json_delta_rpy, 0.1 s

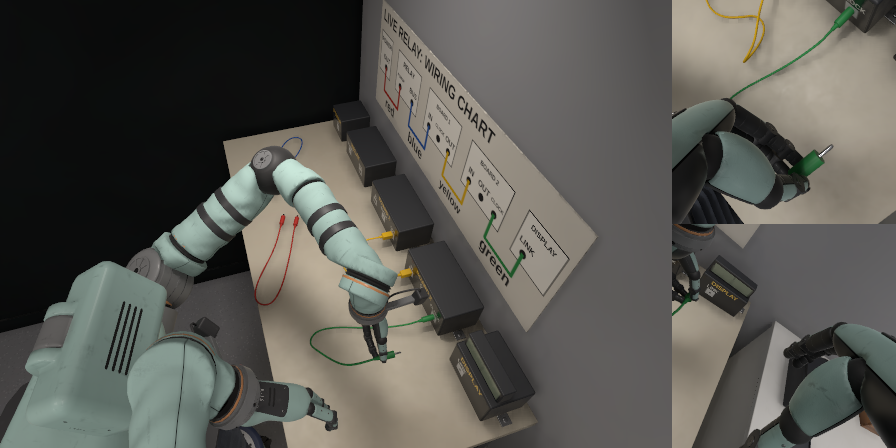R 404 -39 337, 0 0 -100, 100 0 0, 81, tips 13 -10 103, 18 89 104, 3 90 105. L 542 119 177, 24 -60 -76, 23 -73 65, 6, tips 12 -28 104, 18 -47 106, 3 -46 105. Base. Camera 468 -204 926, -1 65 -76, 100 1 -1

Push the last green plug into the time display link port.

{"right": {"position": {"x": 0.9, "y": -2.4, "z": -0.4}}, "left": {"position": {"x": 0.9, "y": -2.0, "z": -0.1}, "rotation": {"roll": 0.1, "pitch": 0.0, "yaw": 0.0}, "grip": 0.00}, "base": {"forward": 10.1, "left": -5.0, "turn_left": 0.0}}
